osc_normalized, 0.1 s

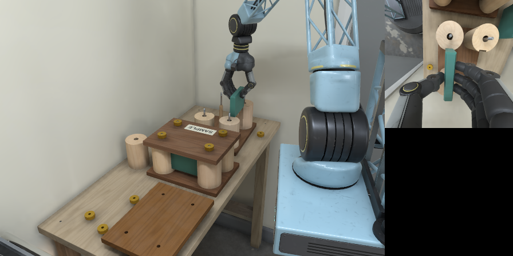R 355 -542 217, 3 0 -100, 98 -19 3, 16, tips 0 -20 175, 30 20 178, 0 20 177, -30 20 178. Base. Camera 197 785 754, 23 -85 -47, -97 -25 -3

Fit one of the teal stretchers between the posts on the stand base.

[0.000, 0.004, -0.015, 0.000, 0.000, 0.000, 0.98, 0.000, 0.000, 0.000, 0.000, 0.000, 0.000, 0.000, 0.000, 0.000, 0.000, 0.000, 0.000, 0.000, 0.000, 0.000]
